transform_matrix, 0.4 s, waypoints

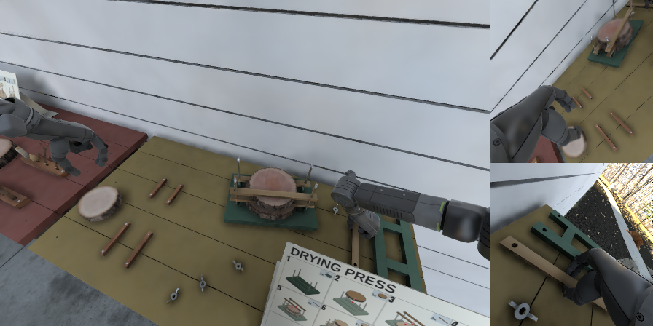R 358 -416 16, 0 0 -100, -41 -91 0, 21, tips 15 28 124, 24 64 125, 6 64 126, -10 40 66, -21 39 60. L 401 368 336, -17 12 -98, -80 56 20, 37, tips 15 -21 124, 23 -73 125, 7 -72 125, -10 -40 66, -21 -39 60. Base. Camera 71 -2 686, 68 -3 -73, -4 -100 0
right matrix: 0.914 -0.406 0.000 0.358 -0.406 -0.914 0.002 -0.416 0.000 -0.002 -1.000 0.016; gripper: 0.021; thumb: 0.015 0.028 0.124; index: 0.024 0.064 0.125; middle: 0.006 0.064 0.126; ring: -0.010 0.040 0.066; little: -0.021 0.039 0.060
left matrix: -0.573 -0.802 -0.166 0.401 -0.819 0.561 0.117 0.368 -0.001 0.203 -0.979 0.336; gripper: 0.037; thumb: 0.015 -0.021 0.124; index: 0.023 -0.073 0.125; middle: 0.007 -0.072 0.125; ring: -0.010 -0.040 0.066; little: -0.021 -0.039 0.060
base: 0.000 0.000 0.000

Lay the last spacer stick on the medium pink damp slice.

right matrix: 0.914 -0.406 0.001 0.358 -0.406 -0.914 0.001 -0.417 0.000 -0.002 -1.000 0.014; gripper: 0.002; thumb: 0.017 0.048 0.118; index: 0.023 0.054 0.122; middle: 0.005 0.054 0.121; ring: -0.010 0.040 0.062; little: -0.020 0.039 0.057
left gripper: 0.036; little: -0.021 -0.039 0.059
